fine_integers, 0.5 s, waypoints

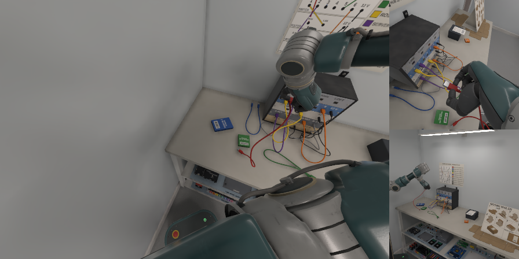R 324 -476 290, 35 -16 -92, -68 -72 -14, 3, tips 19 33 107, 19 57 108, 7 45 63, -10 43 55, -22 42 51. Base. Camera 118 -32 633, 53 -21 -82, -37 -93 0
32435,-47557,29017,28324,-11766,6171,276,1940,3299,10735,1866,5680,10816,680,4469,6286,-984,4312,5542,-2231,4158,5097,0,0,0

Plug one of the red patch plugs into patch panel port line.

31943,-52949,23166,27031,-11147,5210,0,1939,4692,10037,2143,4277,9913,678,4564,6274,-1082,4407,5510,-2202,4155,5109,-29,-27,-10
